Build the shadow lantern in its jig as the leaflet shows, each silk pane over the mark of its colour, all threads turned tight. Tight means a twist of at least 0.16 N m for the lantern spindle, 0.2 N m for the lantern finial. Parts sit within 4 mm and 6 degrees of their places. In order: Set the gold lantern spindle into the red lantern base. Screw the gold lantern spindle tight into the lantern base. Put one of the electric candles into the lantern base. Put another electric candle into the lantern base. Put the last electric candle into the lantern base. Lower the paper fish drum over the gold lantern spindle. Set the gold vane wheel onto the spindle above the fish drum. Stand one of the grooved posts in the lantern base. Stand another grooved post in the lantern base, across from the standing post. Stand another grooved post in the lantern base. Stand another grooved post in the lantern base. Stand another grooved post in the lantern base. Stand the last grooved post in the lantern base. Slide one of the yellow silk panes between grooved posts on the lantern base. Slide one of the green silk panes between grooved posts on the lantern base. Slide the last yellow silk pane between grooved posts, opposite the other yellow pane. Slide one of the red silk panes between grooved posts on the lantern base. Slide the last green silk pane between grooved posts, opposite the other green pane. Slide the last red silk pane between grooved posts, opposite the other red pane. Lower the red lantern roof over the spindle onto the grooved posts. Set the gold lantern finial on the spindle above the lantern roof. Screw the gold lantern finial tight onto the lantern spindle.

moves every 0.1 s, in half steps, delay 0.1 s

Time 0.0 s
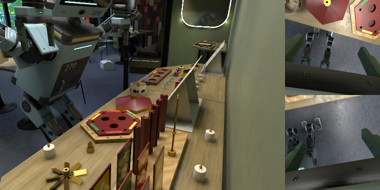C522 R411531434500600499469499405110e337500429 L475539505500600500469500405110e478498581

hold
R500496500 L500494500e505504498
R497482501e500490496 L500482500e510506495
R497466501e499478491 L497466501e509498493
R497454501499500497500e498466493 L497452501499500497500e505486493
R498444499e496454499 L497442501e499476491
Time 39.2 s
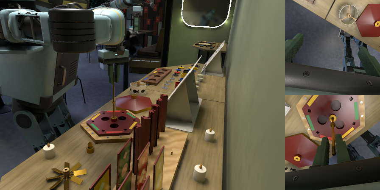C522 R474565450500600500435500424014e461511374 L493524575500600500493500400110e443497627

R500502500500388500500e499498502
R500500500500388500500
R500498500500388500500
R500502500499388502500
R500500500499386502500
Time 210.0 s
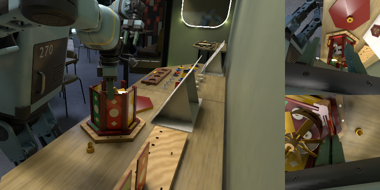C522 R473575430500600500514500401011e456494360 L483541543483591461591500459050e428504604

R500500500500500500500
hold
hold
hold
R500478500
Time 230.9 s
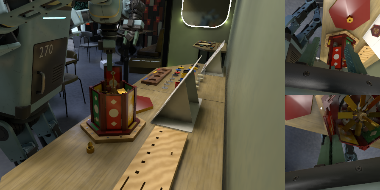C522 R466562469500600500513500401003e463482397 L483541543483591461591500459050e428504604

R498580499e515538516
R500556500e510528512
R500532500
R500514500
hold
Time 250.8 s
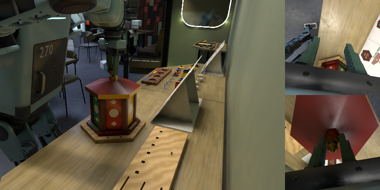C522 R473556450501600500430500571026e461489375 L484542545500600500593500463050e432497601

R498500499500500500500
hold
hold
hold
hold
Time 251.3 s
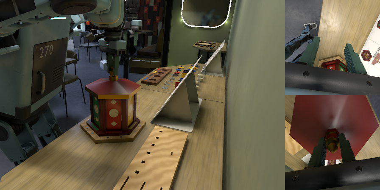C522 R473556450501600500430500571026e461489375 L484542545500600500593500463050e432497601

hold
R498500499500544500500
R498500499500590500500e496484505
R497500501500610500500
R497500501500612500500e495476509
R497500501500612500500
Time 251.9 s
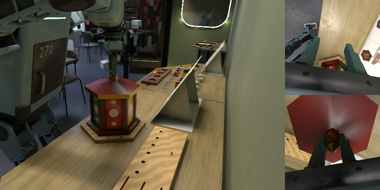C522 R472556450500600500485500599026e460485376 L484542545500600500593500463050e432497601

R497500501498612499500e494474511
R499500502498610499500
R499500502499612497500e492474510
R500500500499612497500e491470514
R500500500498612499500
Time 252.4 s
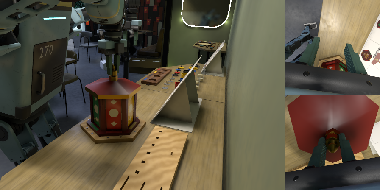C522 R472556450500600500570500571026e459480378 L484542545500600500593500463050e432497601

R502500501500610500500e491472514
R502500501500612500500
R502500501500610500500e488470515
R503500499499612497500
R503498499499612497500e485466518
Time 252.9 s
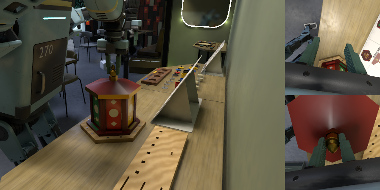C522 R473556451499600500594501467026e455471382 L484542545500600500593500463050e432497601

R503498497499612497500
R503498497499610497500e483466522
R503498497499610497500e480462525
R503498497499612497500
R504498495499612497500e475460533
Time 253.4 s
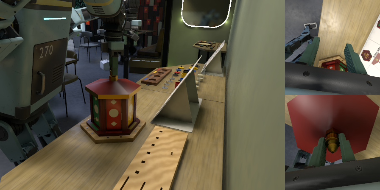C522 R473556451499600501520501402026e451463388 L484542545500600500593500463050e432497601

R504498495499610497500
R504498495497610497500
R503498493497612497500e471462538
R503498493499612497500e469464542
R503498493499608497500e478476530
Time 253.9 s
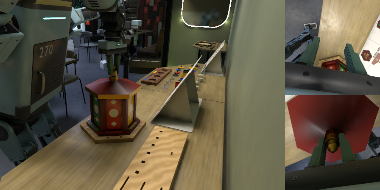C522 R473556450500600501426500432026e444453397 L484542545500600500593500463050e432497601

R502498494498602499500
R502498494498566499500
R504498495499528497500
hold
hold
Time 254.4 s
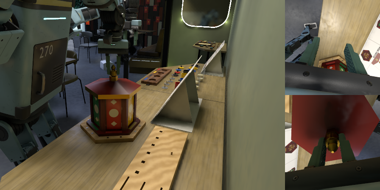C522 R473556450500600501401500487026e442451401 L484542546500600500593500463050e432497601

R501500498500500500500
hold
hold
hold
R501500498498448499510e533536452
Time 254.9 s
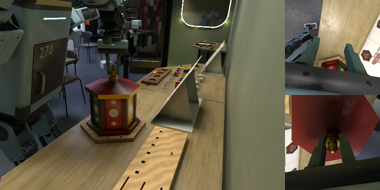C522 R472557450499600501401500488026e442451401 L484542545500600500593500463050e432497601

R501500498498402499508e557570415
R503498497499386502500
R503500499499386502500
R499502504499388502500
R497500503500388500500e516532474
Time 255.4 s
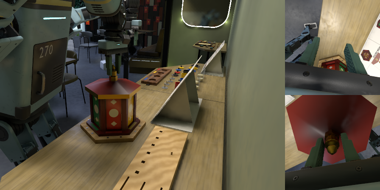C522 R473556450500600500446500416034e451463387 L484542545500600501593500463050e432497601

R499500502502386501500
R499500502501388503500e515532482
R499502502499388502500
R499500502500388500500e513530488
R499500502500386500500
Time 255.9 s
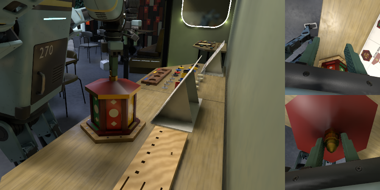C522 R473556450500600500555500417034e456474380 L484542545500600500593500463050e432497601

R498500499499388502500e511528489
R498500499499388502500
R500500500500386500500e507524492
R499502502499386502500
R499500502499388502500e507522492
